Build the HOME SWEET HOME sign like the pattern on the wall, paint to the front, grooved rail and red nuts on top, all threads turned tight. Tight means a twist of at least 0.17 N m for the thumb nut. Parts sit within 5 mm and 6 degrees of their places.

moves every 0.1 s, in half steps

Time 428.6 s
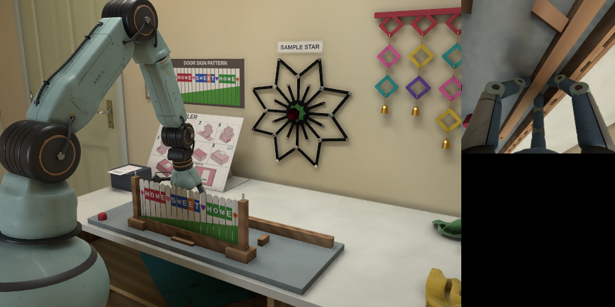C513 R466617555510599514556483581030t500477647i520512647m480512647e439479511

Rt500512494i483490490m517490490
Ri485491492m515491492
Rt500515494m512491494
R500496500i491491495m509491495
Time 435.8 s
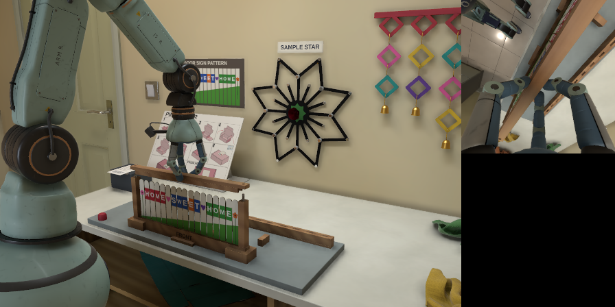C513 R468576516500600497557503582019t500477646i512509644m488509644e420455474

R500502498
R500504500
R500504500
R500506500
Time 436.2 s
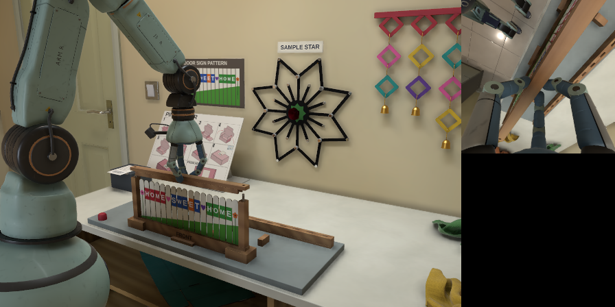C513 R468577516500600497557503582019t500477646i512509644m488510644e421455475

R500506500
R500506500
R500504500
hold
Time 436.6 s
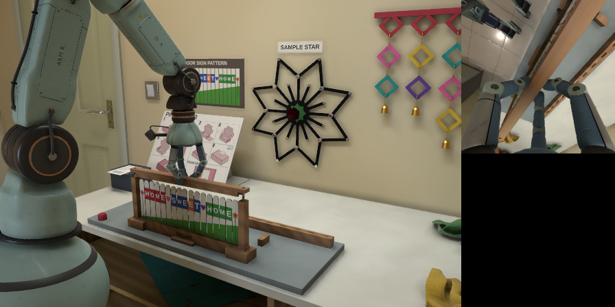C513 R468578516500600497557503582019t500477646i512509644m488510644e421456475

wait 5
R500500500
hold
R498502500
R498504500500500502500
R500504500
R502504500
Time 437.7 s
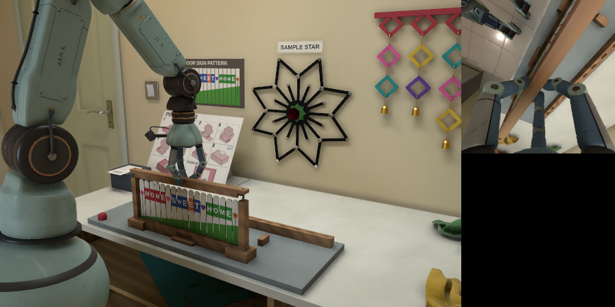C513 R467578516499600497557503582019t500477646i512509644m488509643e422456476

R500506500
R500510500
R500510500
R500510498
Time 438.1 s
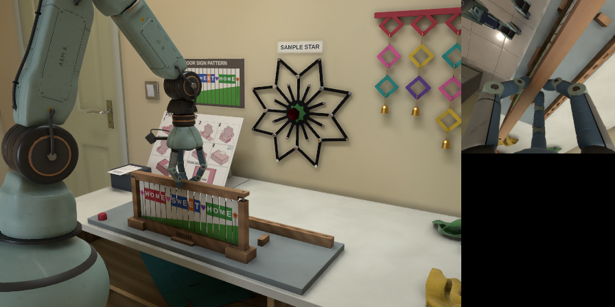C513 R467580516499600497557503582019t500477646i512509644m488509643e423456477

R500510498
R500510500502500500500
R500508500
hold
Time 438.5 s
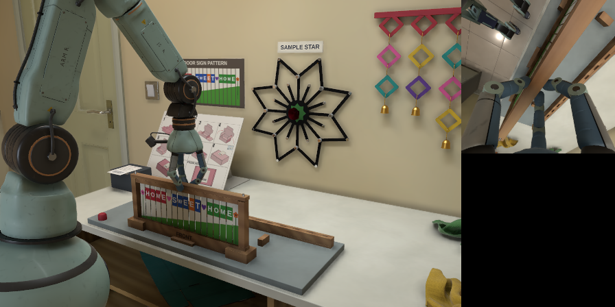C513 R468582516499600498557502582019t500477646i512509644m488510643e424457478

Rt500514494i491491494m509491494
hold
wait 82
Rt500515494i491491495m509490495
hold
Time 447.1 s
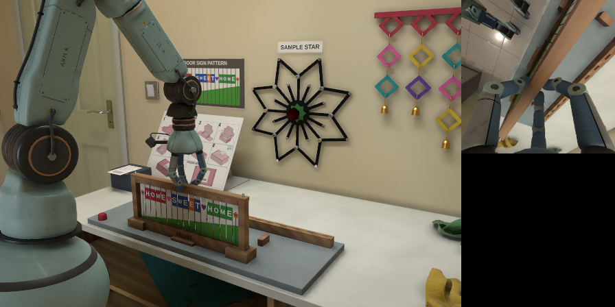C513 R467583515499600498557502582019t500477646i512509644m488509644e424457478

hold
hold
hold
hold
hold
hold
hold
hold
hold
hold
hold
hold
hold
hold
hold
Ri491491494m510490493
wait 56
Rt500509496i495495497m506494496
Rt500502499i499499499m501499499
Rt500498500i501501500m499501500
Rt500496500i503502500m497502500
Rt500493500i509504501m491504501
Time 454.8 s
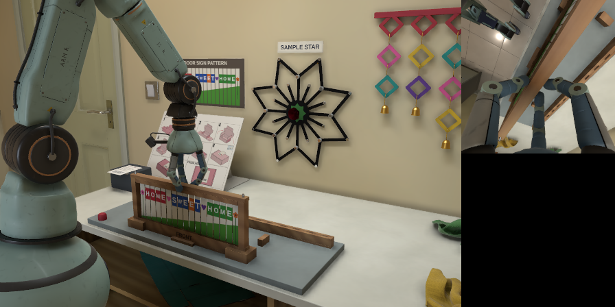C513 R467583516499600498557502582025t500474647i514511644m486511644e424457478

Rt500493500i512505502m488505502
Rt500497500
Ri506502501m494502501
R500492500
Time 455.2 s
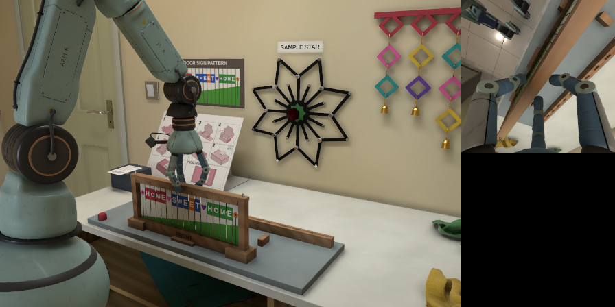C513 R467583515499600498557503582044t500469647i525515646m475515646e424457478

R500470500t500501500
R500456500
R500460500
R500472502
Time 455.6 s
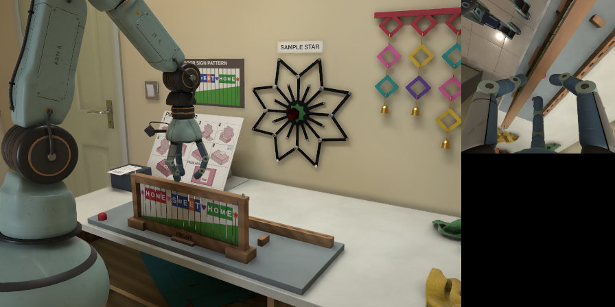C513 R467574515499600498557502582044t500470647i526515646m474515646e420455474

hold
R500498500
hold
hold
R511490506496522499500t500505500i497498501m503498501
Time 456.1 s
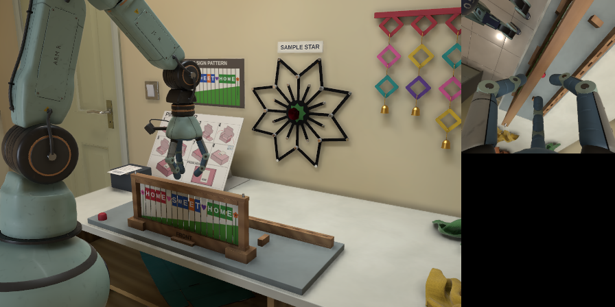C513 R467574515499600498557502582044t500470647i526515646m474515646e419455473

R529482515493542497500
R554486526493550495500t500505500i496498500m504498500
R574500533493552495500t500501499i498499499m502499499
R577528532491552498500t500505498i493496497m507496497
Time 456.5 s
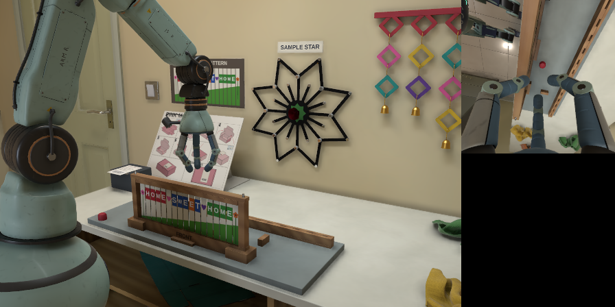C513 R478571520500600492581504558035t500475646i522513647m478513647e426457479

R566558524491552498500t500502500i498498500m502498500
R538584507491552498500t500504499i495497498m505497498
R511596494493550497500t500508497i490494496m510494496
R495600487494550499500t500501500i498499500m502499500
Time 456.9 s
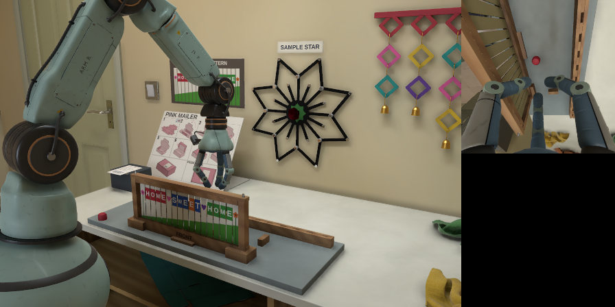C513 R487587522497599486597506522022t500480645i516509644m484509644e440467490

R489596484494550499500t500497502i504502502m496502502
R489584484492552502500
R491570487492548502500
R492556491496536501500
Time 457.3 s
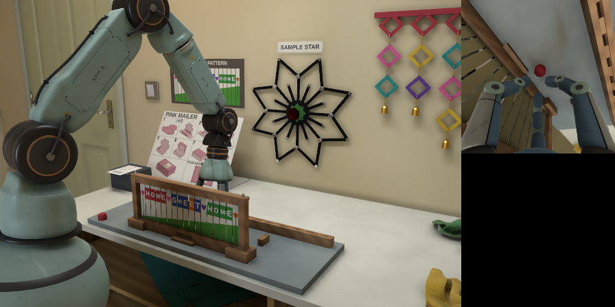C513 R485606519490598482598507484029t500477647i519511646m481511646e450476497

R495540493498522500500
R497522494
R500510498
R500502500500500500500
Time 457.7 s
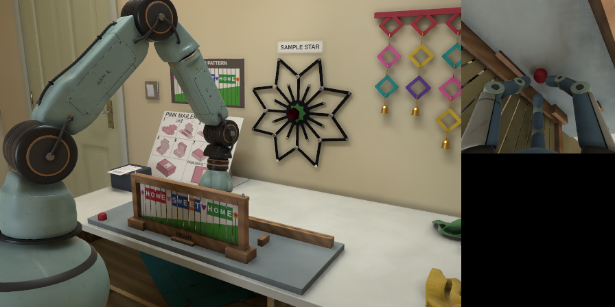C513 R484612518488598482596507475030t500477647i520511646m480511646e453479499

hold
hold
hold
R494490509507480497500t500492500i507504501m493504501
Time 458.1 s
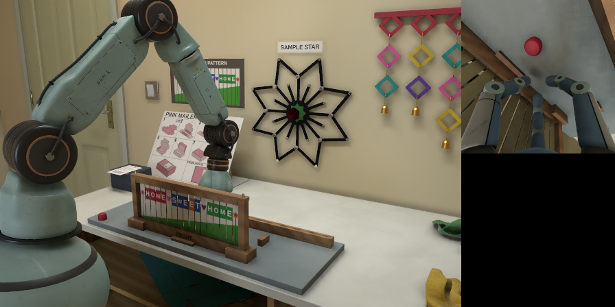C513 R484612518488598482596507474030t500477647i520511646m480511646e453479499

R488480521517460491500
R478484535518454490500i506504500m494504500
R472496544519454492500
R477508539517458495500
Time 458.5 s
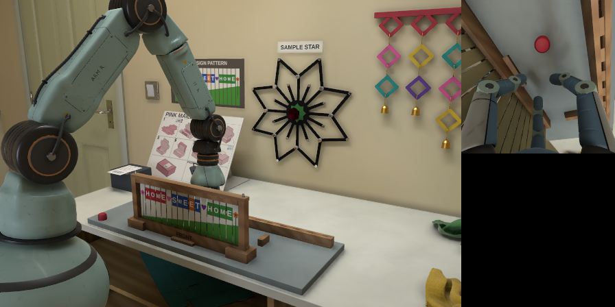C513 R480609525498600493600503507045t500469647i526515647m474515647e446474498

R487516525514466497500
R492514512508480500500
R497508505
R500504500502500500500
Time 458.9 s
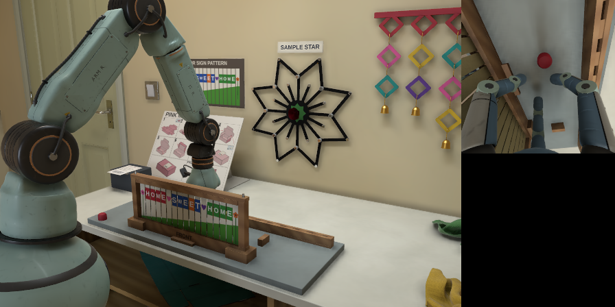C513 R478612529499600499597501523046t500469647i527516646m473516646e446475499

hold
hold
hold
R498492502500476500500
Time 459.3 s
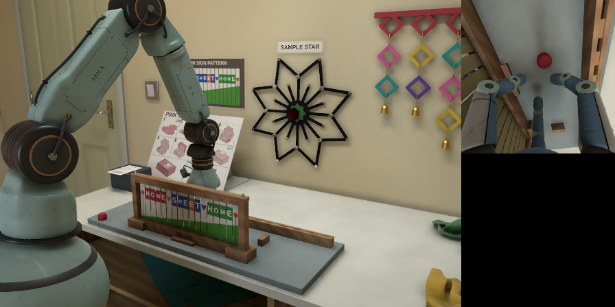C513 R478612529500600500597500523046t500469647i527516646m473516646e446475499

R495486507500450500500
R489486518500440500500
R485490529498440500500
R484496534498442500500
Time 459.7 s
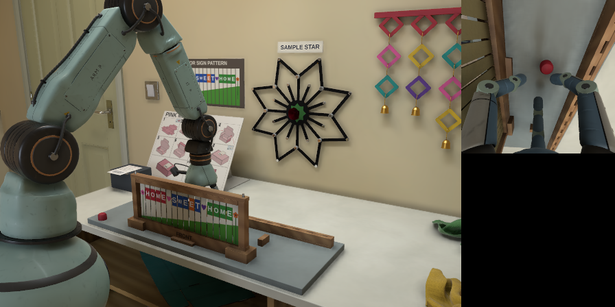C513 R476609533500600499581501559046t500469647i527516646m473516646e444474500

R486504531500444500500
R488512521500450502500
R492514512500462502500
R497510505500480500500
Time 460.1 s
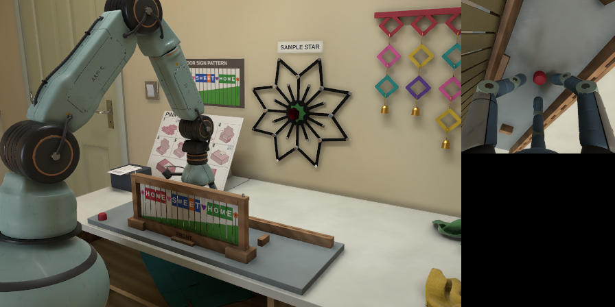C513 R473611537499600499554502584046t500469647i527516646m473516646e444476503

R500506502
hold
hold
hold
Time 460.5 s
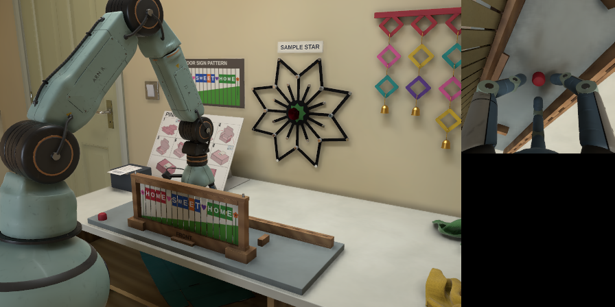C513 R474612538499600499552501586046t500469647i527516646m473516646e444476504

R498512500502500500500t500505500i496498500m504498500
R498522502
R500524500t500505500i496498500m504498500
R500520500t500505500i496498500m504497500
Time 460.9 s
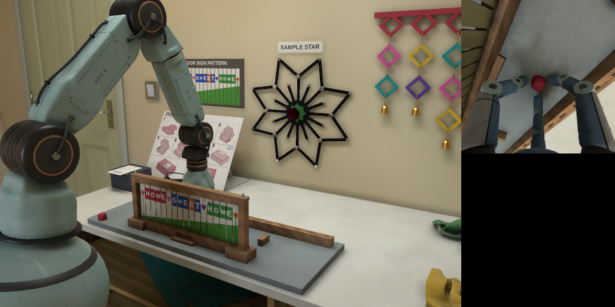C513 R473616538500600500552501586037t500475647i523514646m477514646e445478505

R500514500t500505500i496498500m504497500
R500508500t500505500i496498500m504497500
R500504500t500505500i496497500m504498500
Rt500505500i496497500m504498500
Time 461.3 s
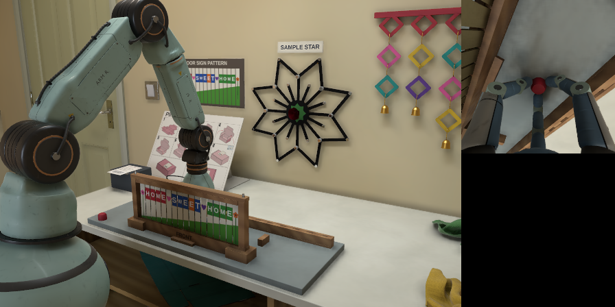C513 R473618538499600500552501586026t500481647i519511646m481511647e446480506

Rt500505500i496497500m504498500
Rt500500499i499499500m499500500
Rt500504498i496498498m504497498
R500498500t500506497i493496496m508495496
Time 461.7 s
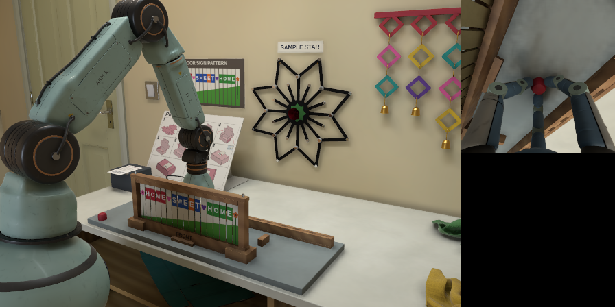C513 R473618538500600500552501586024t500482647i517510647m482511647e446480506

R500488500t500506498i495497497m507496497
R500476500t500504499i496498499m505497498
R500458500i497498499
R500442500
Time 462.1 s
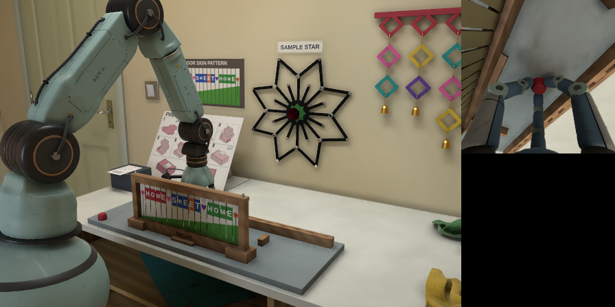C513 R473611538500600500552500586023t500482647i518510647m482511647e444476504

R500428500t500504498i496497498
R500420500500496500500
R502418502500480500500
R502418500498460500500t500505498i495497497m506495497
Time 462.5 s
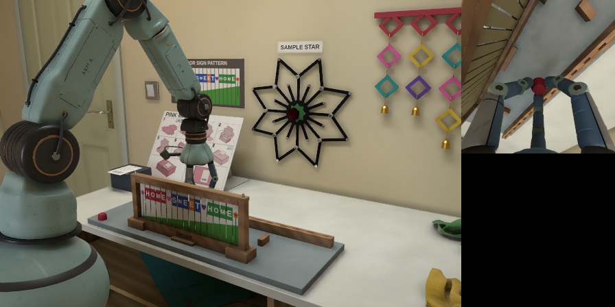C513 R473594538500600500543500590023t500482647i518510646m482511647e437467495

R505420495498446500500i494497497
R509420486500438500500m507495497
R517428472500436500500
R525438461498436500500
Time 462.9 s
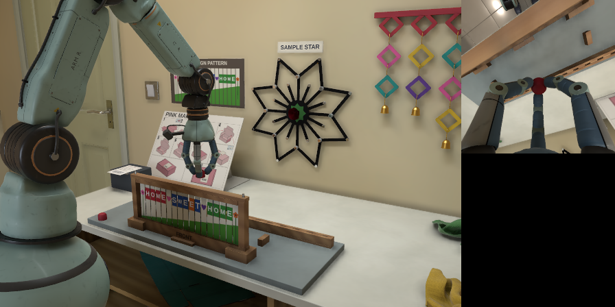C513 R476577533500600500498500600023t500482647i517510646m482510646e430461486

R534454446498434500500
R541470437500434500500
R544484430500434500500
R544494430498436500500
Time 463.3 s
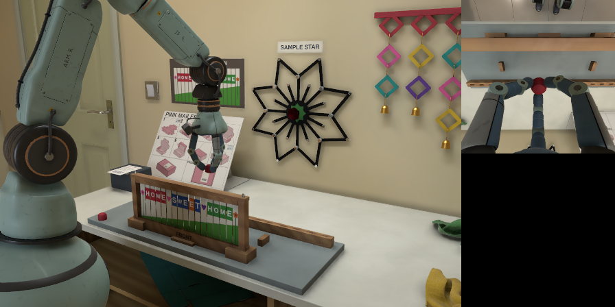C513 R485571520499600501451499587023t500482647i517510646m482510646e428458479

R544500430498434498500
R544500430498434498500
R543500428498434498500
R543500428500434500500
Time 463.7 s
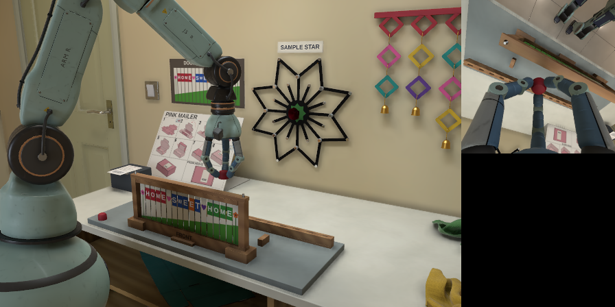C513 R494571505499600500416499554023t500482647i517510646m482510646e431458476

R540502433500434500500
R537502440498436498500
R533504449498442498500
R526506456500452498500
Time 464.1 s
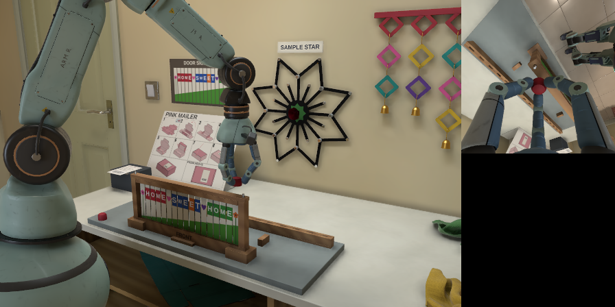C513 R502572492499600500401499513023t500482647i517510646m482510646e434459473

R518510468500472500500
R514510477
R508508488498500498500
R504506497
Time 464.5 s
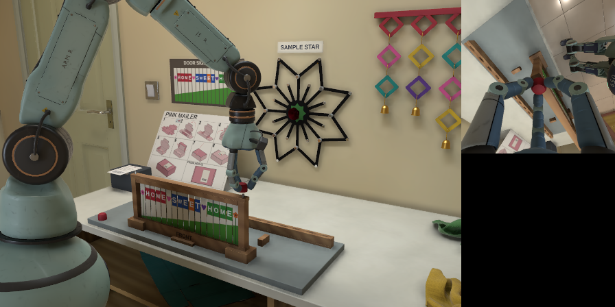C513 R504574488499600500400499505023t500482647i517510646m482510646e437460472

R500504500
hold
R500502500
hold
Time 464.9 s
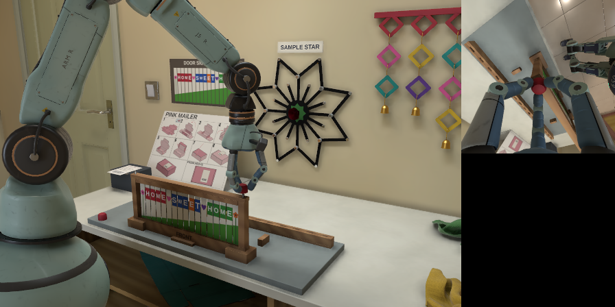C513 R504574488499600499400499505023t500482647i517510646m482510646e437460472

hold
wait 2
R502504502
R505508503
R502508502
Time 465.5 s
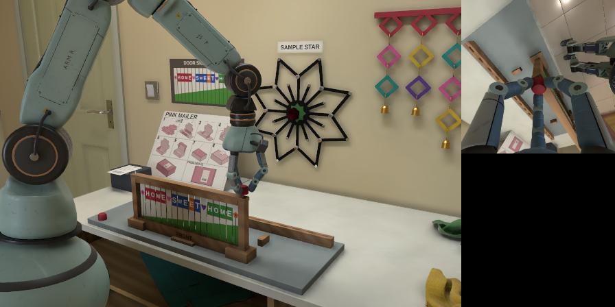C513 R505575488499600499400499505023t500482647i517510646m482510646e438460473

R500508500
R500508500
R500508500
hold
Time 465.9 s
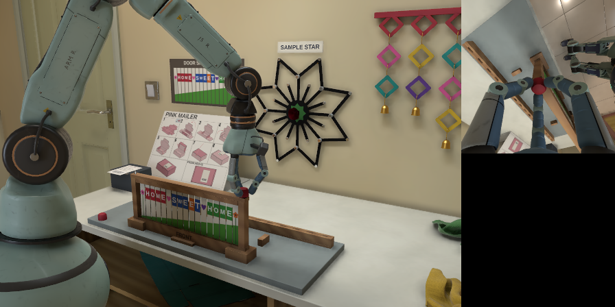C513 R505577488500600499400500505023t500482647i517510646m483510646e439461473

hold
R498502500500544500500
R496504501500590500500
R498504500500610500500t500506497i494499498m506494497
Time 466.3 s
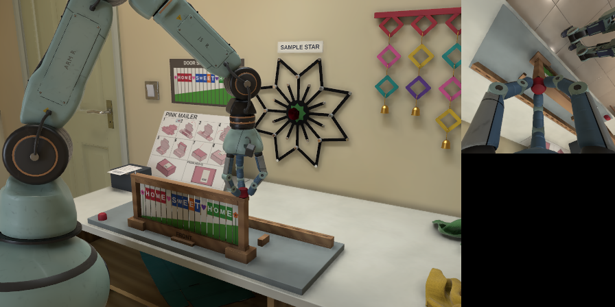C513 R505577488500600499411500546022t500482647i518509646m483510646e439461473

R498502500500612502500
R498502500500610502500
R498502500500610500500
R498502500500610500500
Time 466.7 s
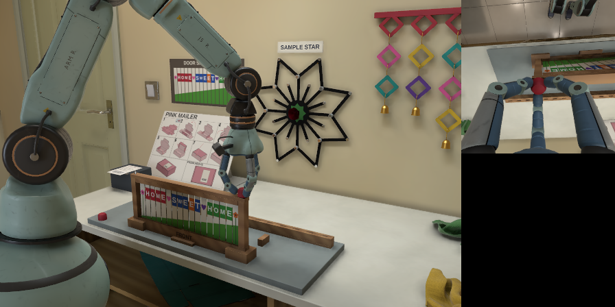C513 R505577488499600500473500596022t500482646i517510646m482510646e439461473

R498502502500610500500
R500502502500610500500
R500502500500610500500
R500502500500610500500
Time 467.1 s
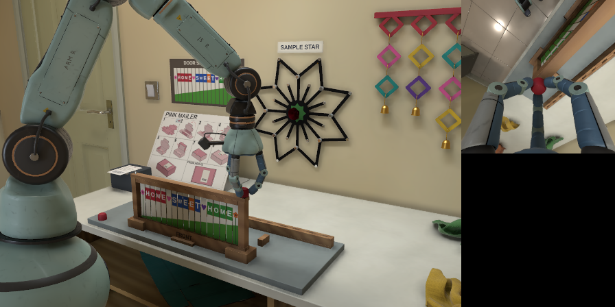C513 R504577488499600500552501585022t500482646i517510646m482510646e439461473

R500502500500608500500
R500502500500608500500
R500502500500610500500
R502502500500610500500
